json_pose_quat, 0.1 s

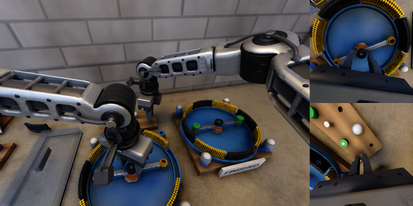R 519 -77 60, 0 0 -100, 87 -48 0, 11. L 306 11 93, 0 0 -100, 59 81 0, 40. Base. Camera 124 -17 446, 76 -16 -63, -20 -98 0
{"right": {"position": [0.519, -0.077, 0.060], "rotation": [0.001, 0.862, 0.507, 0.002], "gripper": 0.011}, "left": {"position": [0.306, 0.011, 0.093], "rotation": [0.000, 0.310, 0.951, -0.001], "gripper": 0.040}, "base": [0.000, 0.000, 0.000]}

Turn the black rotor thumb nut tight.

{"right": {"position": [0.509, -0.077, 0.102], "gripper": 0.008}, "left": {"position": [0.312, 0.026, 0.113], "rotation": [0.000, 0.281, 0.960, -0.001], "gripper": 0.024}}
